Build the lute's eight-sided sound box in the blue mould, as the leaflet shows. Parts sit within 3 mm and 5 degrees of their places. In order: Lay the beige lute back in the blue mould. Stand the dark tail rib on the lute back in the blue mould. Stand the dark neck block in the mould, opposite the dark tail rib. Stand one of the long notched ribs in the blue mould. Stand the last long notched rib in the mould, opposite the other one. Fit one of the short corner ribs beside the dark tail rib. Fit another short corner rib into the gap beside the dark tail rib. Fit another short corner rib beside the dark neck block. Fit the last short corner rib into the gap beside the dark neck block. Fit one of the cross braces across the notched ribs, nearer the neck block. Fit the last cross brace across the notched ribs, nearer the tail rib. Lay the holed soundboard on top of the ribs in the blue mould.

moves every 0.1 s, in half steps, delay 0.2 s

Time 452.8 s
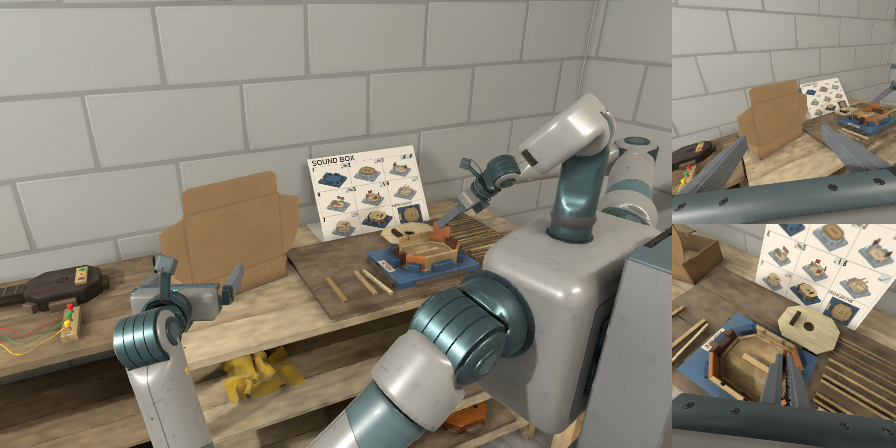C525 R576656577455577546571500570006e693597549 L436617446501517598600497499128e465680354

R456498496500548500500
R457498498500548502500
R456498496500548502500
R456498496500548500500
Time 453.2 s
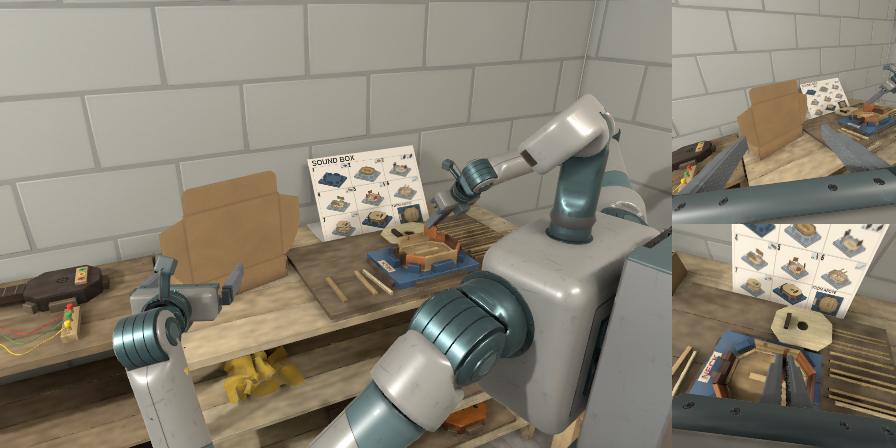C525 R568655577470577557588500547006e672589558 L435617446501517598600497499128e465680354

R456498496500548500500e367474515
R456498496500546500500e369478507
R456498496500546500500e378484503
R456498496500546500500e377492497
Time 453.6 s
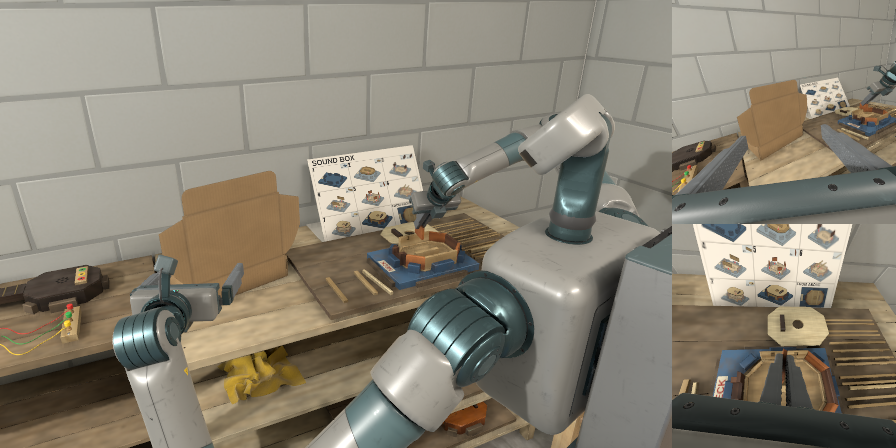C525 R559656576490577563599500516006e643583562 L435617446501517598600497499128e465680354

R458498496500548500500e385496494
R459498498500546500500e390500488
R461498497500544502500e399502485
R463500497500540502500e409494481
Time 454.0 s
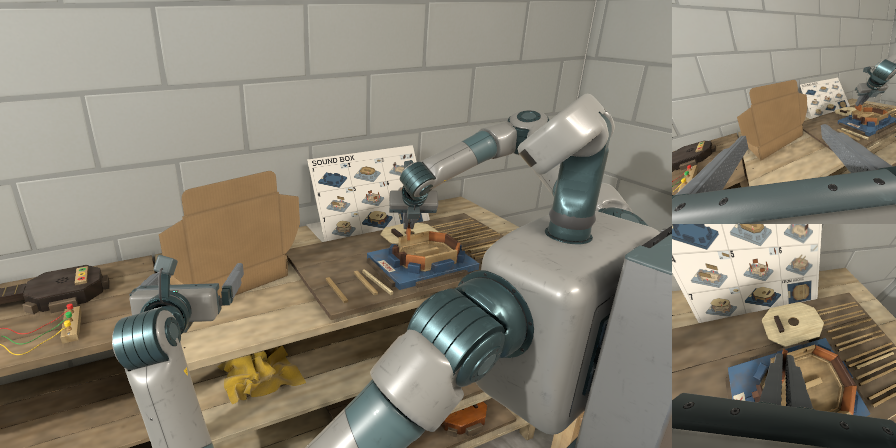C525 R552656576506577564600500490006e627582562 L435617446501517598600497499128e465680354

R471502497502532502500e423488478
R479502496502524500500e439486481
R489502498500514500500e465492488
R498500498
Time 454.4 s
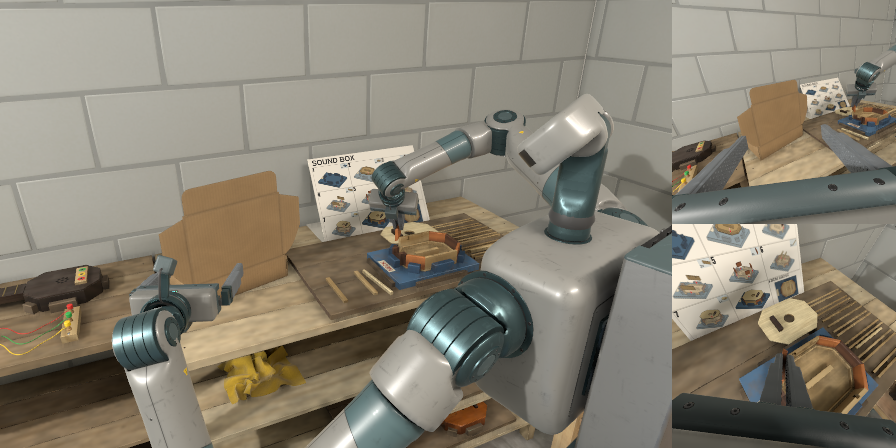C525 R545656575521577561595500468006e610581558 L435617446501517598600497499128e465680354

hold
hold
hold
hold
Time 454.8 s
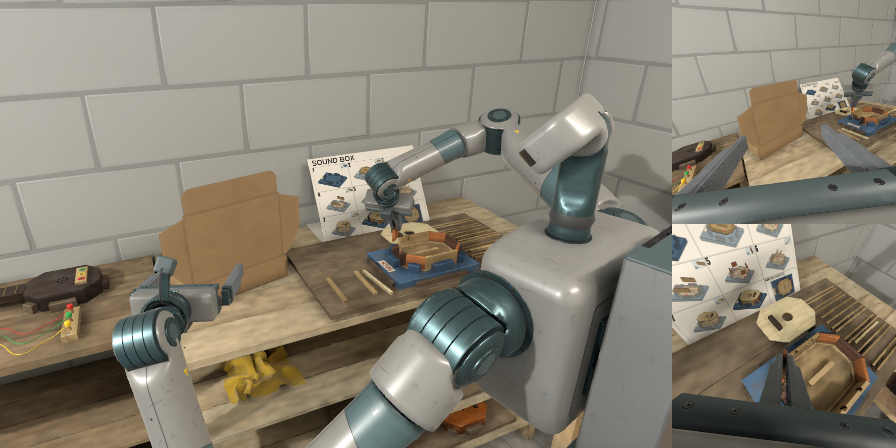C525 R544656575524577560593500463006e606579557 L435617446501517598600497499128e465680354

hold
R504498501
hold
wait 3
R502508502
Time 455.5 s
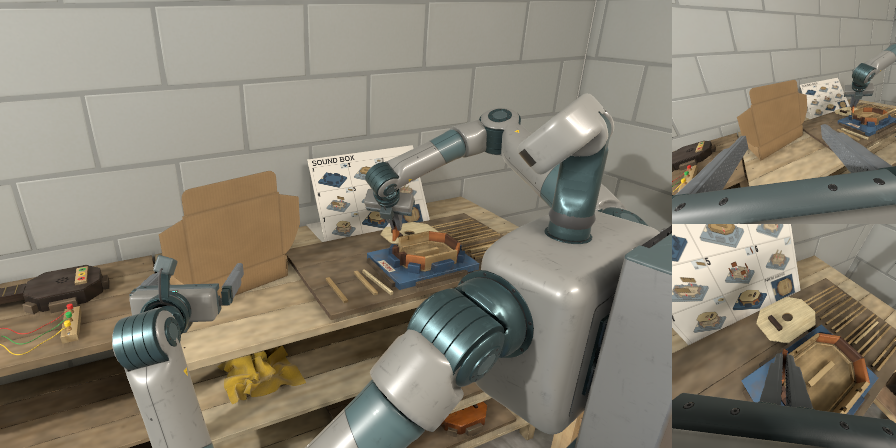C525 R544656575523577560593500464006e607579557 L435617446501517598600497499128e465680354

R504518501
R506528501
R506528499
R508528498498502500500
R509526496
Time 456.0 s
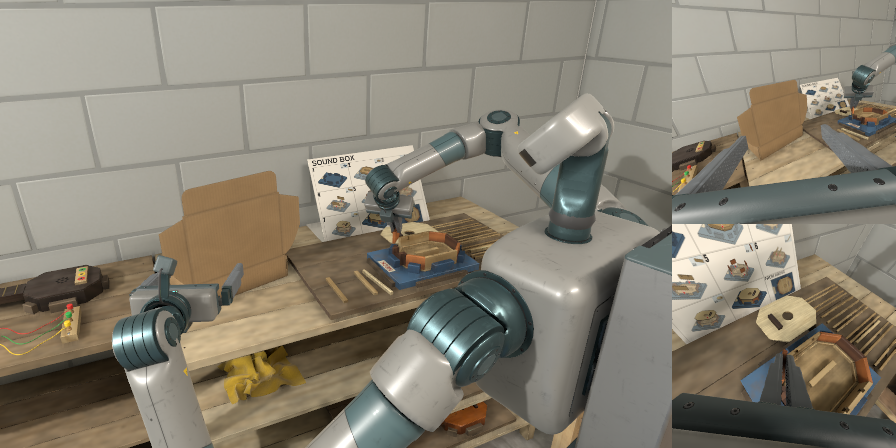C525 R544659576523577560593500464006e606581557 L435617446501517598600497499128e465680354

R507528497
R506528499
R504528499
R502524500
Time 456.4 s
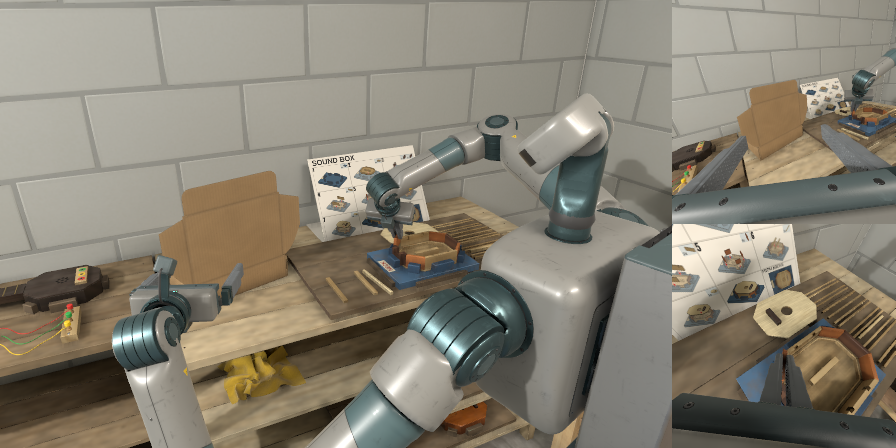C525 R545664575524577559593500463006e606584558 L435617446501517598600497499128e465680354

R502518500
R502508500
hold
hold
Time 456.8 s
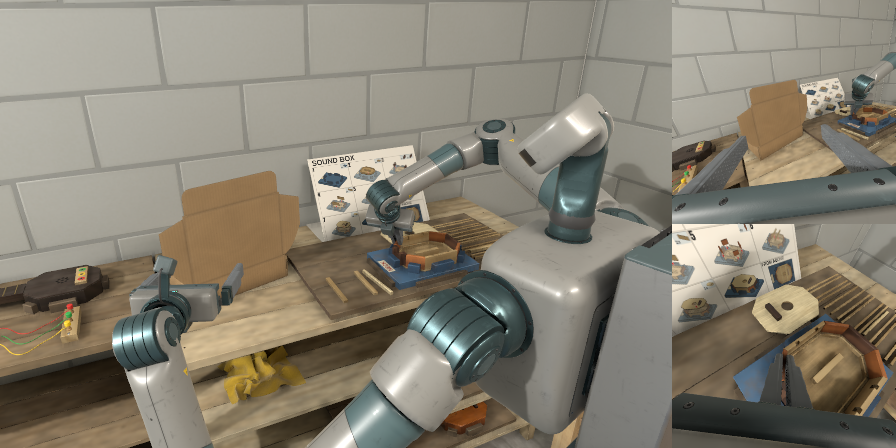C525 R545669575524577559593499463006e605587559 L435617446501517598600497499128e465680354

hold
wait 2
R504500499500500500513
hold
hold
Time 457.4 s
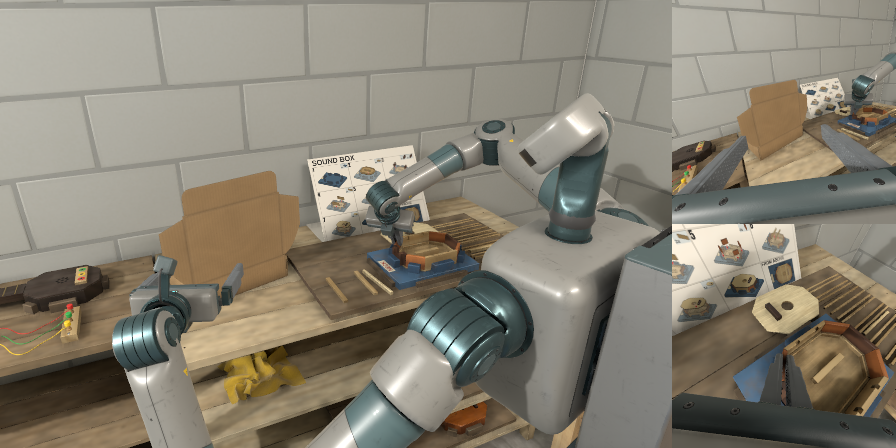C525 R545669575524577559593500463006e605587559 L435617446501517598600497499128e465680354

hold
R502494500
R502478500
R502460498500498502500
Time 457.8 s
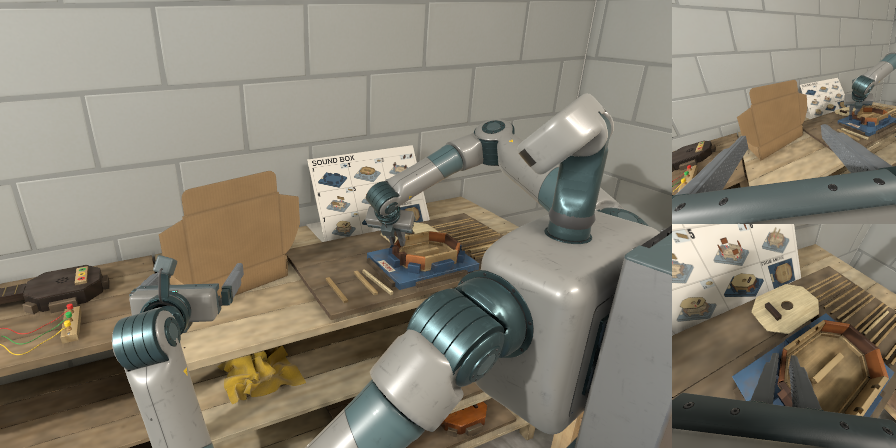C525 R545669575524577559593499463019e605587559 L435617446501517598600497499128e465680354

R495448485500488502500e509464492
R486450468500476500500
R476464452500464500500
R470482441500456500500
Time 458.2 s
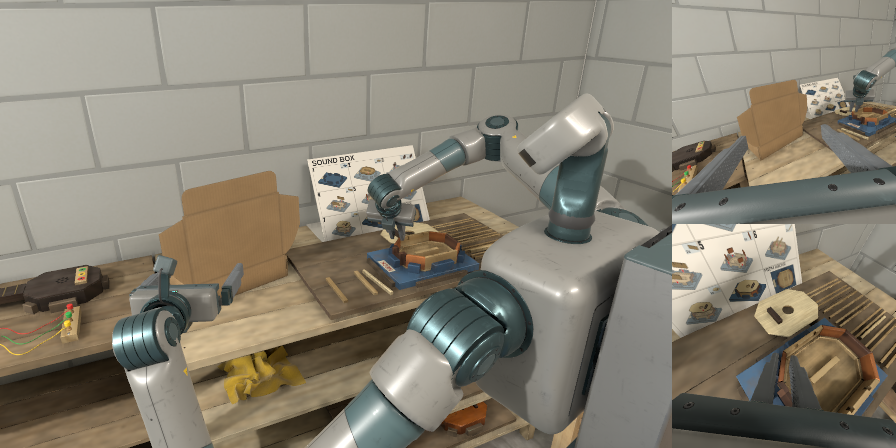C525 R544663574521577560594500466019e607584558 L435617446501517598600497499128e465680354

R470494437500454500500
R469498435500452500500
R469500435500452500500
R467500433500452500500e495492497
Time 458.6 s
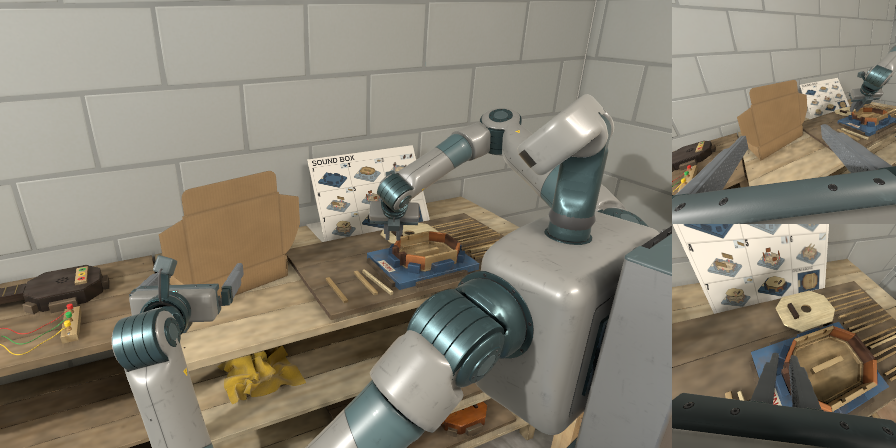C525 R539659564505577564600500492019e607579557 L435617446501517598600497499128e465680354

R467498435500452500500e495490495
R467498435500452500500e497490496
R469500433500452500500e498496498
R471508434498454500500e498504500
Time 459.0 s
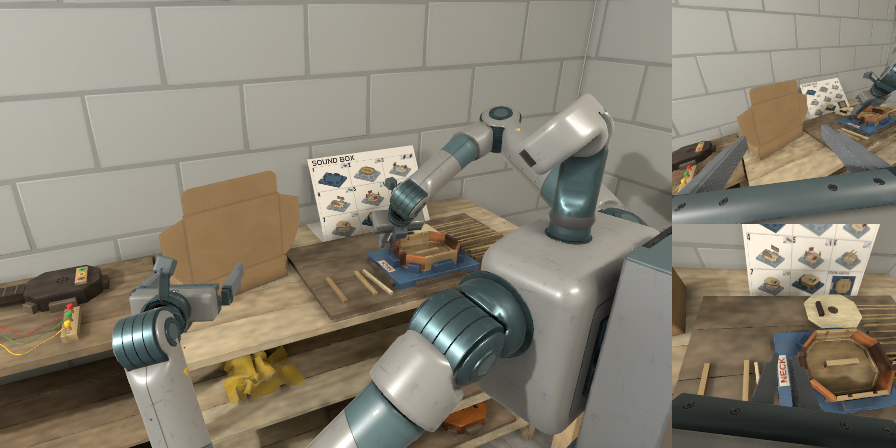C525 R533659552486576563598500521019e606578556 L435617446501517598600497499128e465680354

R475534446498462500500e491524506
R482564461498472500500e481544508
R492574477500484500500
R498564490
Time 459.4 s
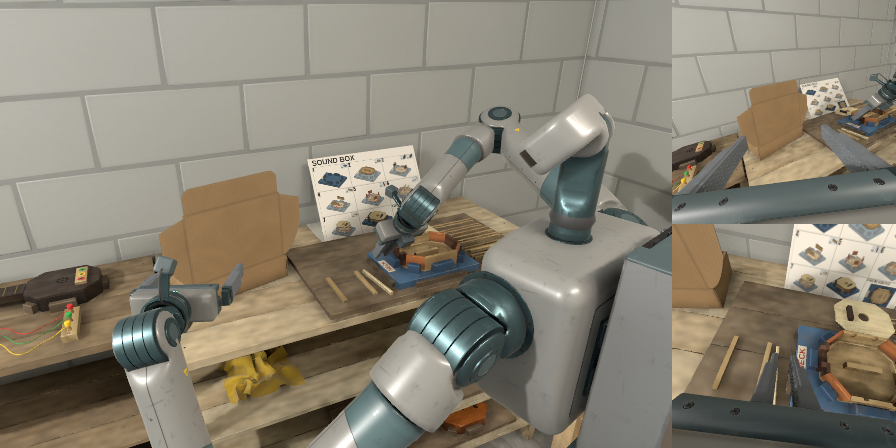C525 R528663541471577557589500546019e606578556 L435617446501517599600497499128e465680354

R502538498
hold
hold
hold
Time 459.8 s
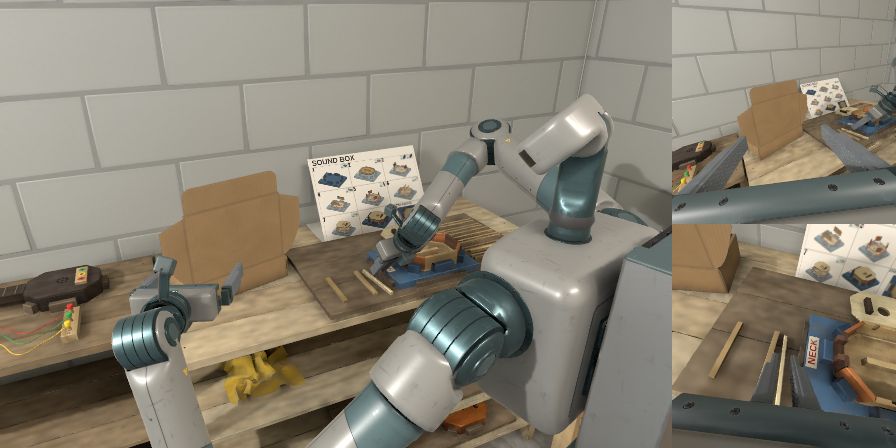C525 R526673540468577556586499550019e602586558 L435617446501517598600497499128e465680354

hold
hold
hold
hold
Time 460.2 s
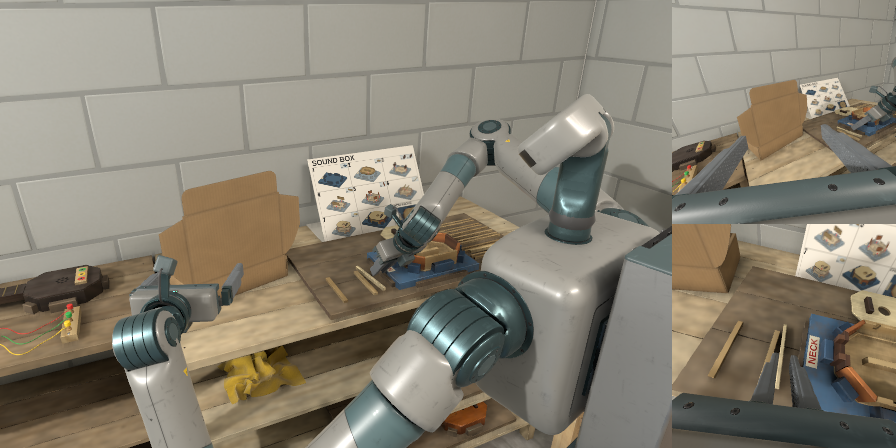C525 R527673540468577556586499550019e602587558 L435617446501517598600497499128e465680354

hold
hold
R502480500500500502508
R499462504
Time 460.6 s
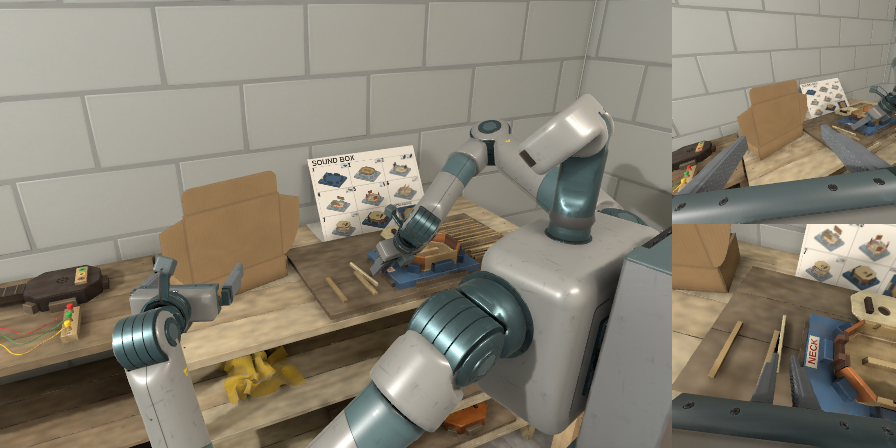C525 R527673540468577556586500550019e602587558 L435617446501517598600497499128e465680354

R486440521502500502500e517458495
R472434544505500503500e519458494
R451448573507500505500e514476497
R440476591509500506500e507500503
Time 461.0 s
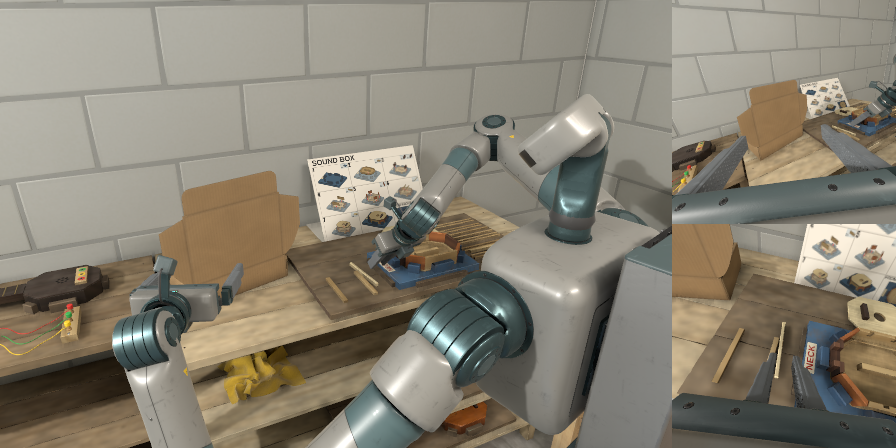C525 R525666542467576556586500550027e604583557 L435617446501517598600497499128e465680354

R441516587509500506500
R454548568509500504500
R473560540
R489556518
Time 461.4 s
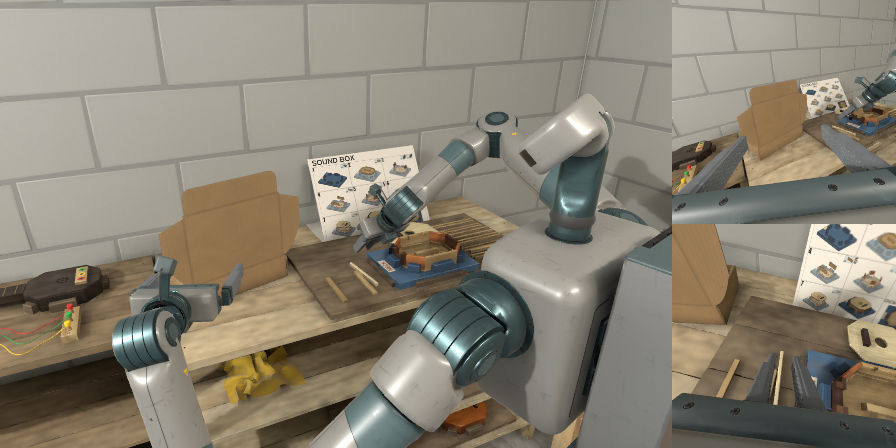C525 R515664556465572560587500550027e605581557 L435617446501517598600497499128e465680354

R499536504
hold
hold
hold
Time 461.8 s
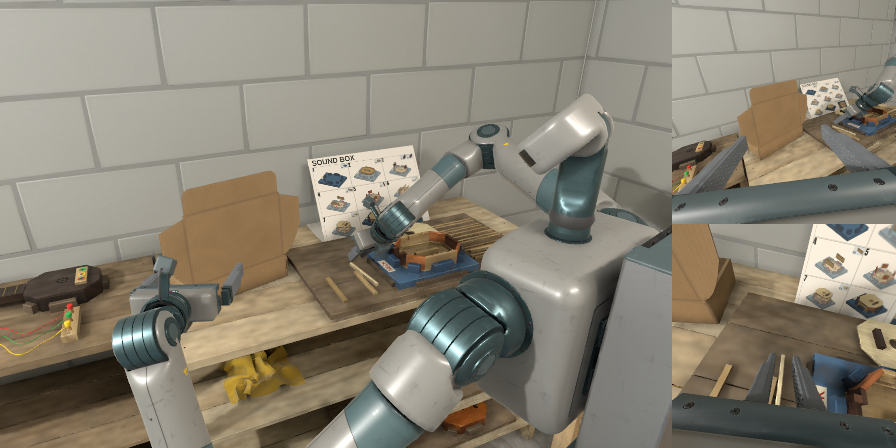C525 R512673560465571561587499550027e602590558 L435617446501517598600497499128e465680354

R502514500
R504530499e492520502
R504542499e490526502
R504540499e490526502
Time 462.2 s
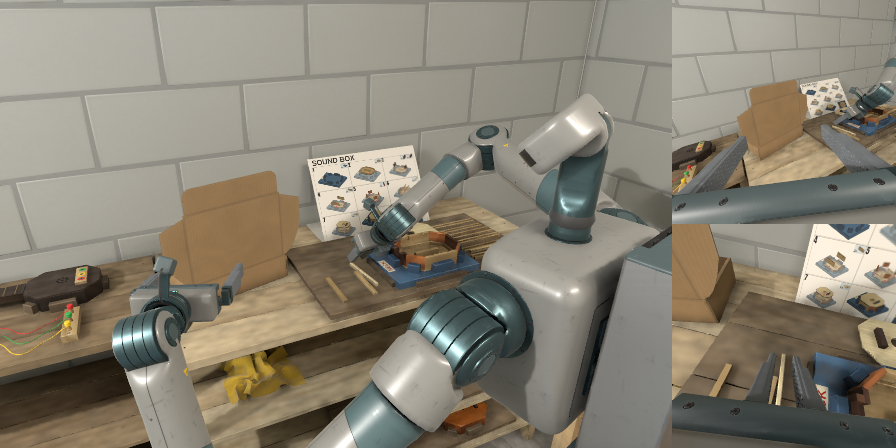C525 R512674560465571561586500550027e602590559 L435617446501517598600497499128e465680354

R502528500
hold
hold
hold
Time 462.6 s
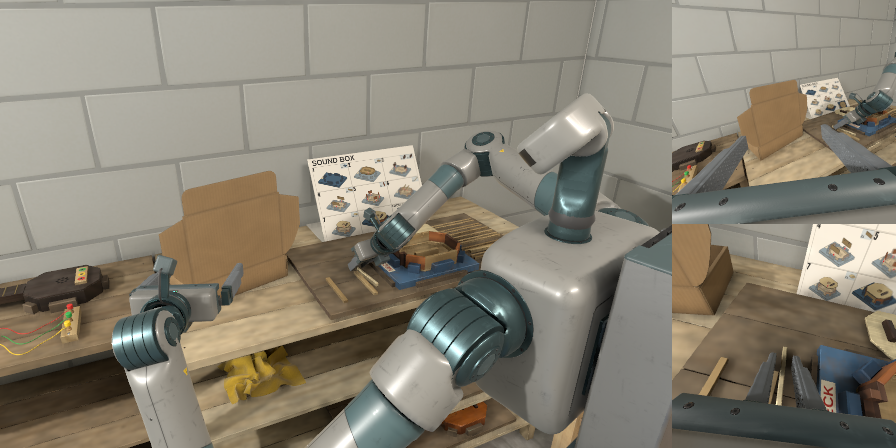C525 R512681560465571561587500550027e601595559 L435617446501517598600497499128e465680354

R504498499500500502472
hold
hold
hold
hold
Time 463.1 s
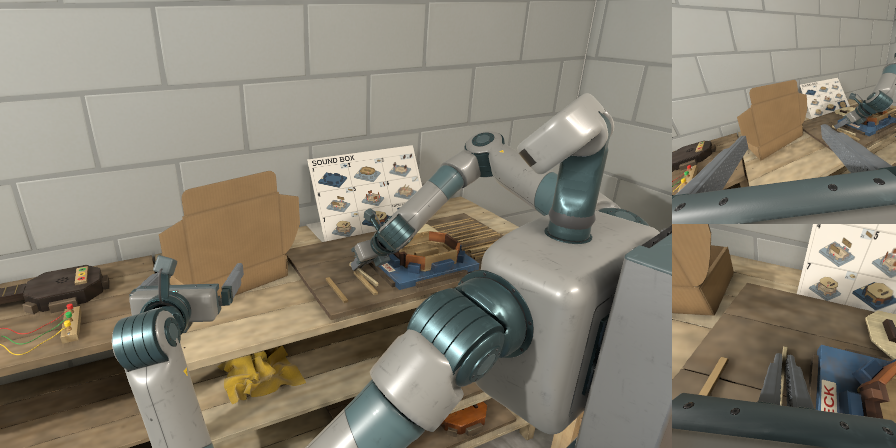C525 R512681560464570561587500550007e601595559 L435617446501517598600497499128e465680354

hold
R502496500
R502482500
R502460500
R504432499e513452495
R511412502e526438495
R537412511496502501500e553440502
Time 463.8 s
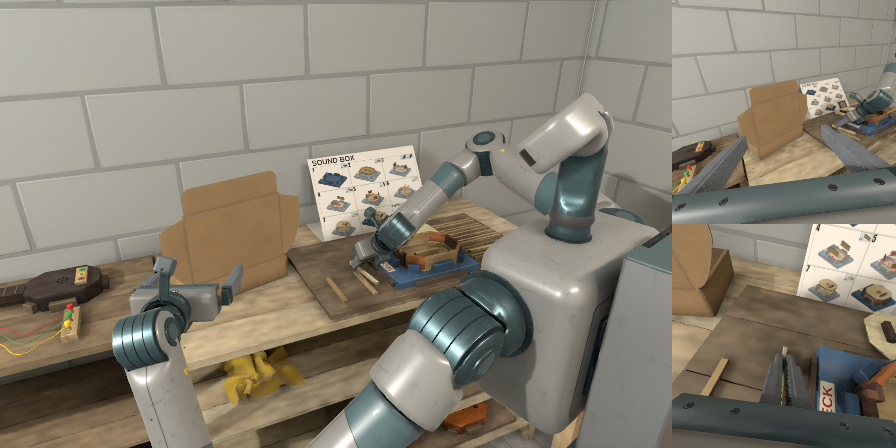C525 R512679560464570561586500550006e601594559 L435617446501517598600497499128e465680354

R568424524494506503500e586454512
R598452534493508507500e614476519
R618476541494508509500e630498520
R624492543494510509500e640510518
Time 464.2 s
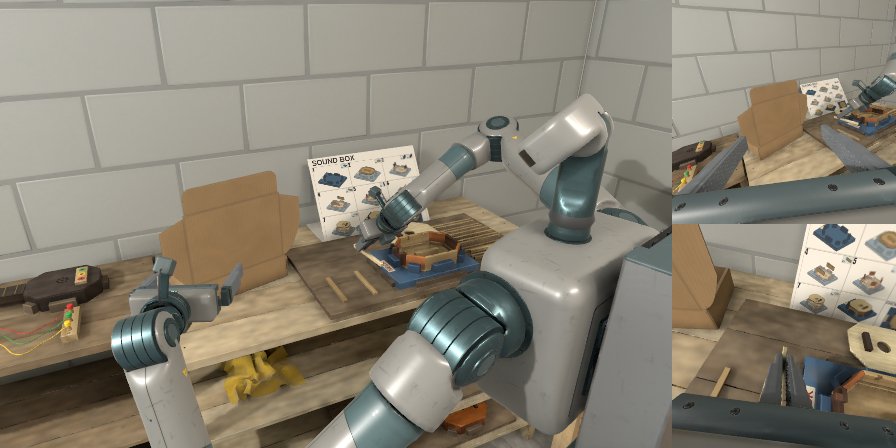C525 R517664562464571561587502549006e610584559 L435617446501517599600497499128e465680354

R624498543493510507500e643516511
R618498541493510507500e639522504
R611500538493508507500e633522495
R589500530495508507500e611520493
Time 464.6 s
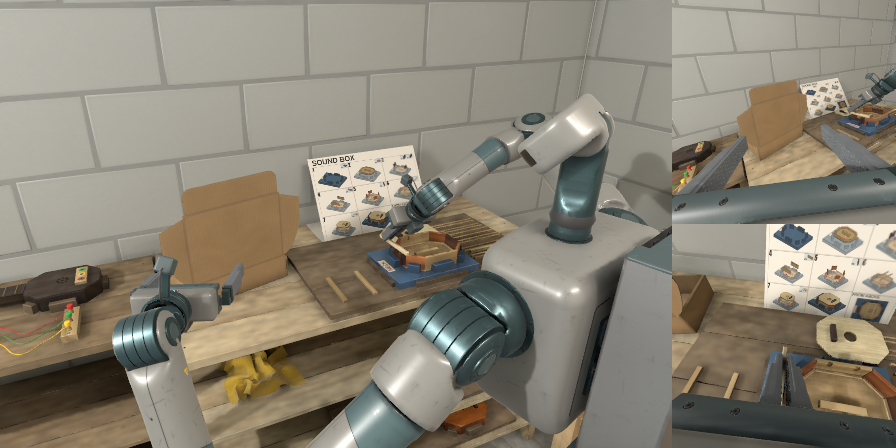C525 R538661569464571560589509544006e635584563 L435617446501517599600497499128e465680354

R565502522e576516492
R537502511e538510495
R517502505500502500500
hold
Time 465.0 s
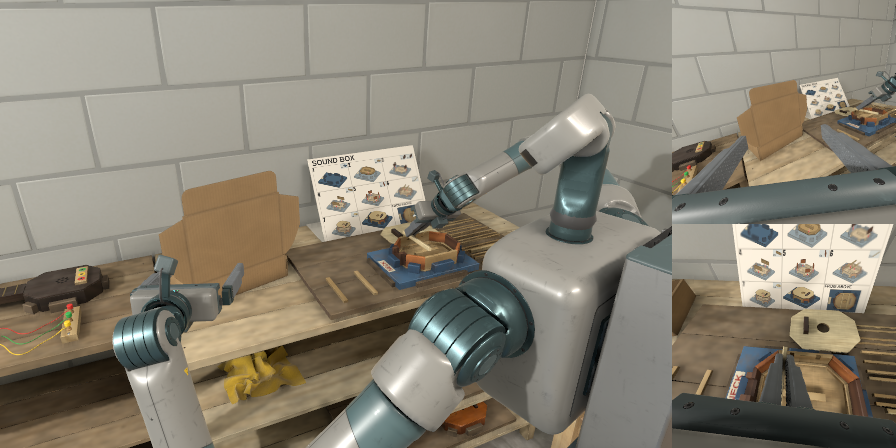C525 R554661575463572559591514540006e656587562 L436617446501517599600497499128e465680354

hold
hold
R502504500
R502510498498500500500
R502514498
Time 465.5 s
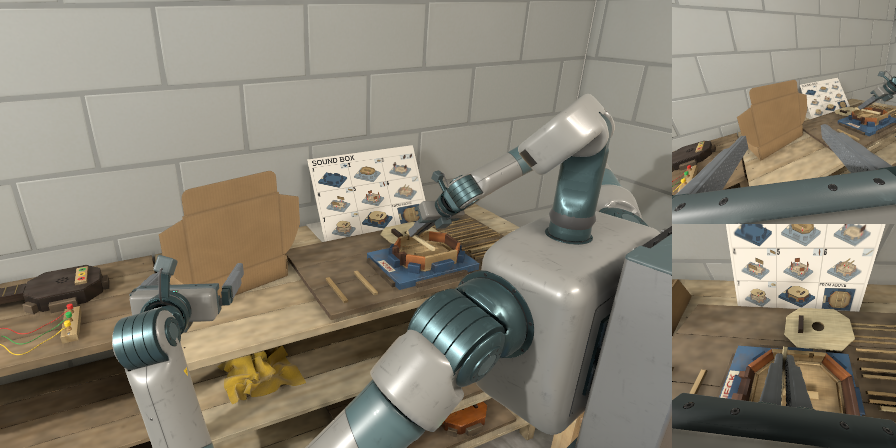C525 R556662576464572559591514539006e658588561 L435617446501517598600497499128e465680354

R502512500
hold
R502502502
R500500502
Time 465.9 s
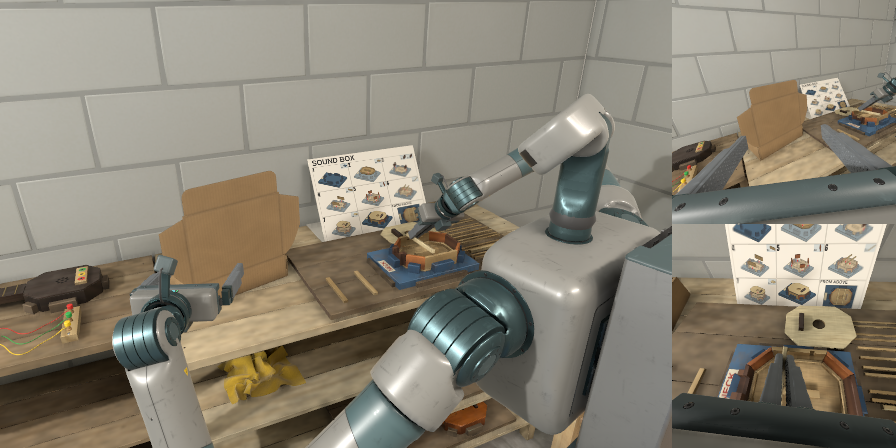C525 R556664576464572559591514539006e658589562 L435617446501517598600497499128e465680354

hold
R500500500502500502500
R502500500505500503500
hold
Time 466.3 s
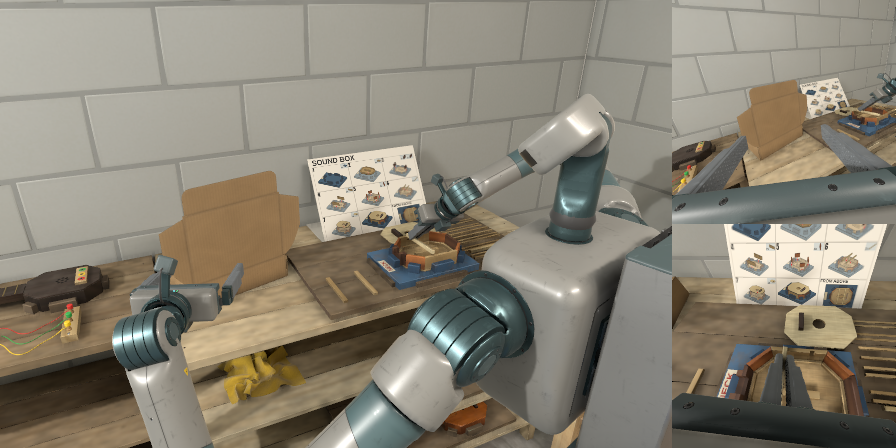C525 R556665576464572559591514539006e657590562 L435617446501517598600497499128e465680354

R504500499504500501500
R504500499
R504500499
R504500499501500496500
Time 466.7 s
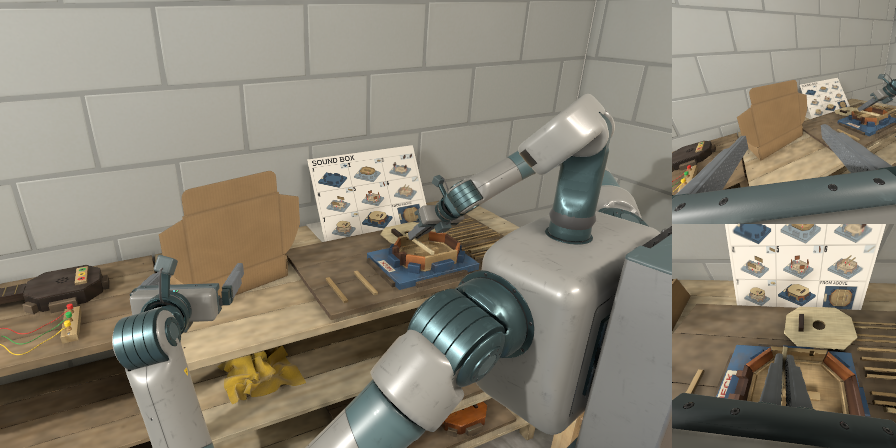C525 R556665576463571560591514539006e658591562 L435617446501517598600497499128e465680354

R504504497503500493500
R502506498506500489500
R499510496507500484500e456488506
R500510498507500484500e454486505
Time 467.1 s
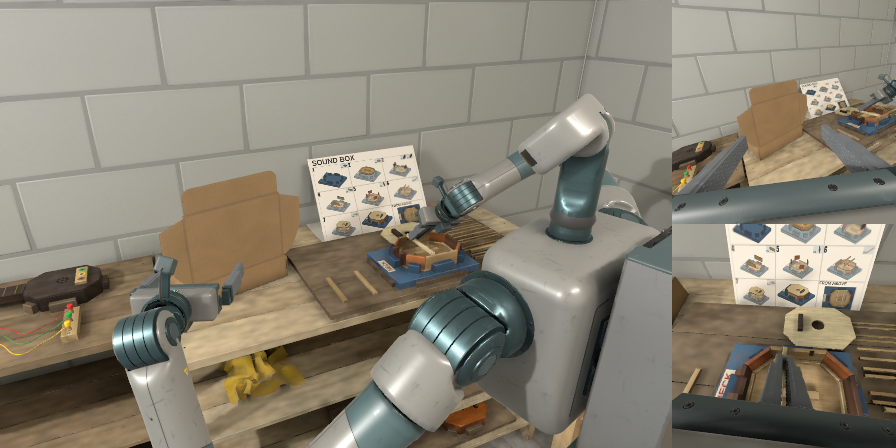C525 R556665576464571561591512540006e656591562 L435617446501517598600497499128e465680354

R500508498505500485500
hold
hold
hold
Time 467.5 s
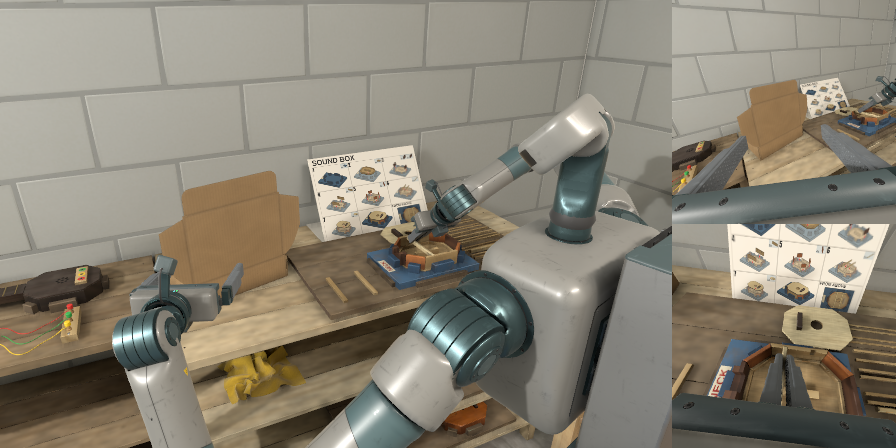C525 R556667576470571564592502540006e649589563 L435617446501517598600497499128e465680354

R502500500500500500500
hold
R502500500500500500521
hold
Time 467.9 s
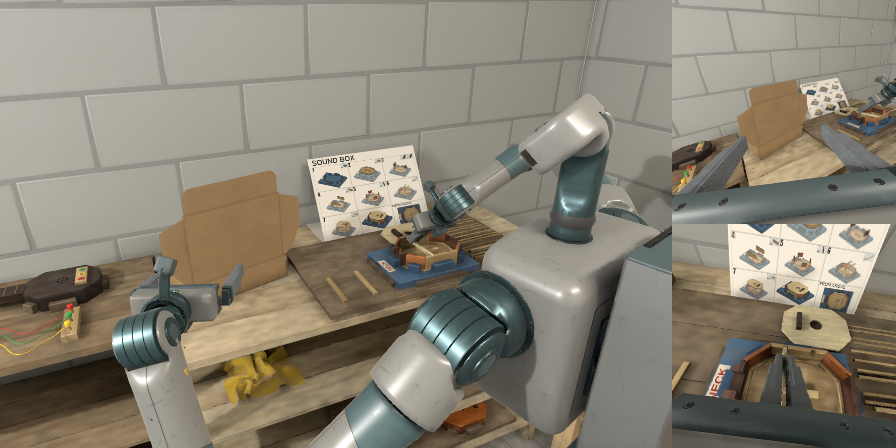C525 R556667576472571564592500540006e648588563 L435617446501517598600497499128e465680354

hold
hold
R502496498
R502480498
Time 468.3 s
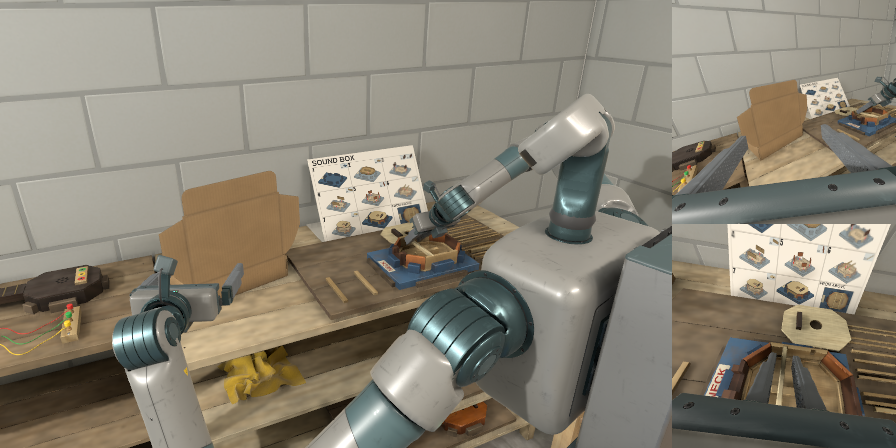C525 R556668576472571564592500540027e648588563 L435617446501517598600497499128e465680354

R504464499500498500500
R519456504495488497500
R536460507491478494500
R553474510484468493500e616488470
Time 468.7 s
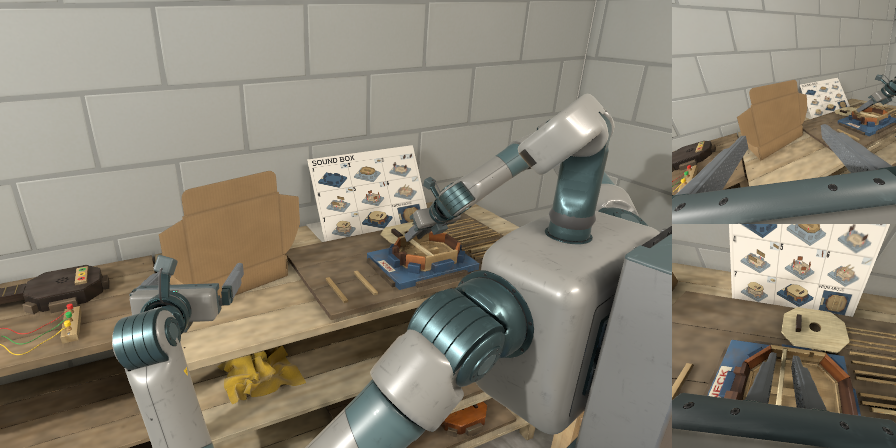C525 R556664576471571564591500541027e649587563 L435617446501517598600497499128e465680354

R560486513482462491500
R562496515482460489500
R561498513484458489500e614540466
R561500513485458487500
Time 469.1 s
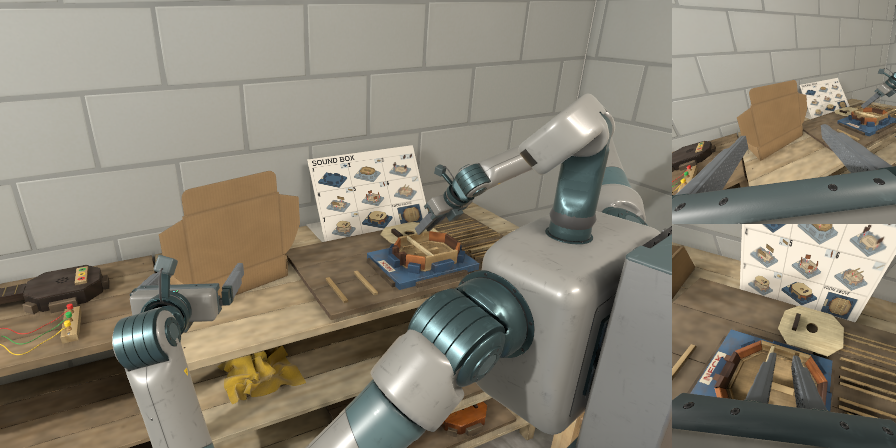C525 R565660578464578551582500558027e667584558 L436617446501517599600497499128e465680354

R563500512485458487500
R563498512487458484500
R563498512488458482500
R563498512490458481500
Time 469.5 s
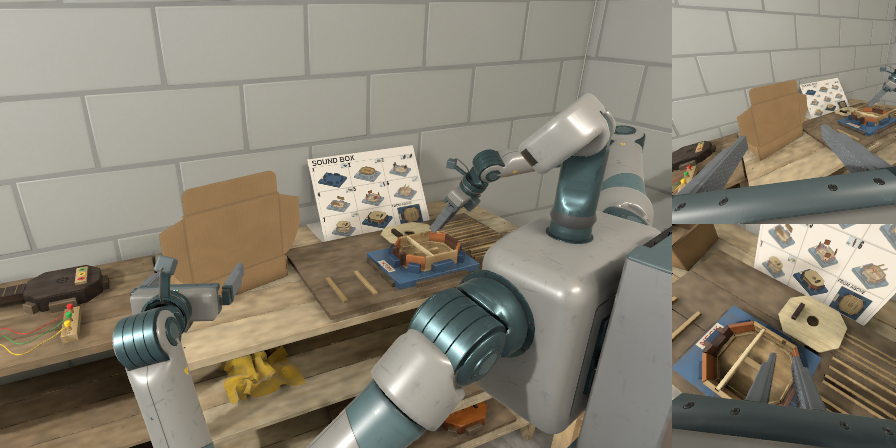C525 R576660580460585533565500576027e685590552 L436617446501517598600497499128e465680354

R563498512490458481500
R563500510490458481500
R563500512492458479500
R563500512494458479500
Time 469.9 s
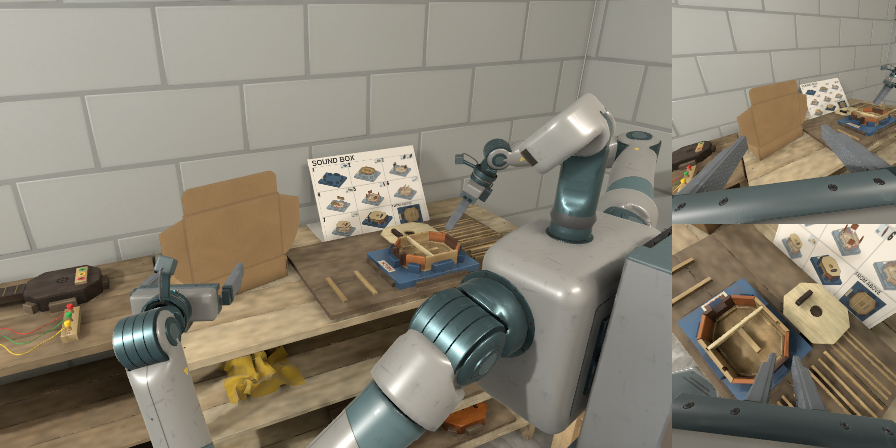C525 R587660583463591518543500590027e693593548 L435617446501517598600497499128e465680354

R563498512496458478500
R563498512496458478500e494490501
R563498512498458478500
R564498514500458478500
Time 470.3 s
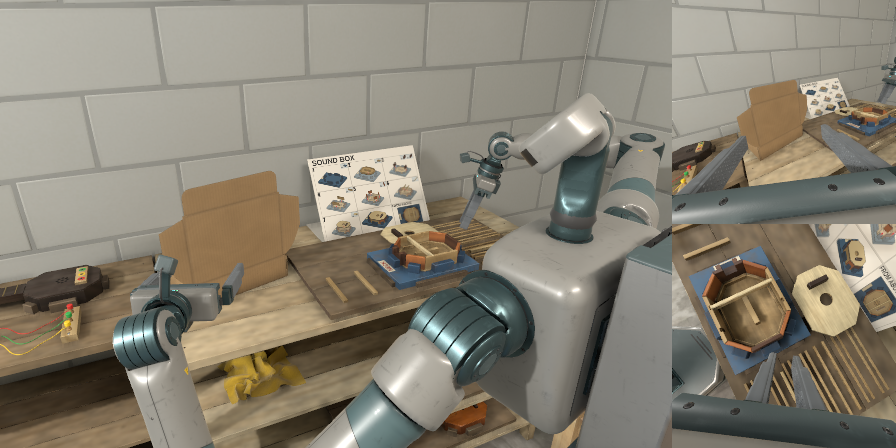C525 R598660585472596506519500598027e695594547 L436617446501517598600497499128e465680354

R563498512500458478500
R563498512502458477500
R563500512502458479500
R564506514504460479500
